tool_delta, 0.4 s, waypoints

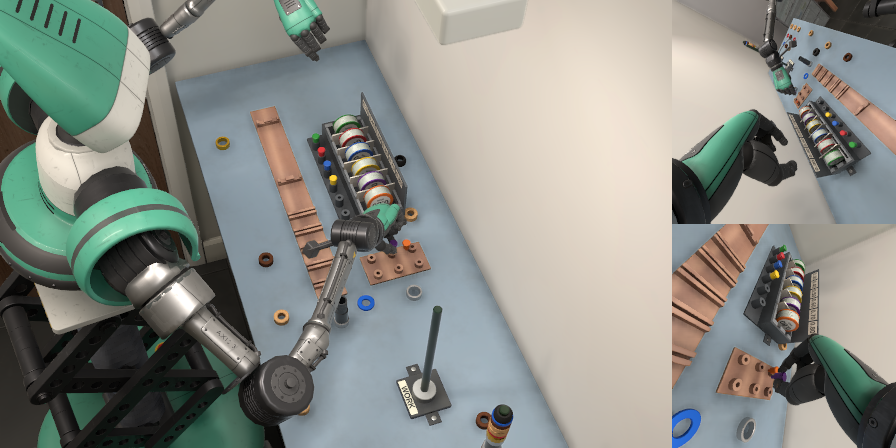R 108 1469 1042, 48 87 1, -1 -1 100, 1, tips 16 35 124, 16 58 125, 6 44 63, -10 42 57, -21 41 51. L -51 1254 1368, 39 91 12, -30 0 95, 16, tips 15 -25 124, 15 -68 126, 6 -44 74, -10 -40 66, -21 -39 60. Base. Camera 1540, 0 80 60, 100 0 0

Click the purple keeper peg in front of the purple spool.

R551585470487500484499t503518493i502484493m500500499r499501499l500501499 L500500500t500500500i500500500m500500500r500500500l500500500 B500500500
